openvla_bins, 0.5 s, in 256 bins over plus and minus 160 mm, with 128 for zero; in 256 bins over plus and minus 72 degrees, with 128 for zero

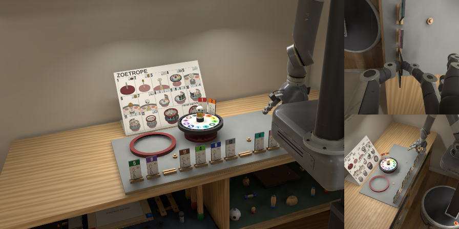R 443 38 1204, 4 86 50, -29 -47 83, 0, tips 0 -12 175, 30 113 167, 0 8 177, -30 112 167. Base. Camera 1414, -7 -91 -40

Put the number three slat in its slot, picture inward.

104 81 123 128 143 134 0 128 128 128 128 122 132 128 128 128 128 120 132 128 128 128
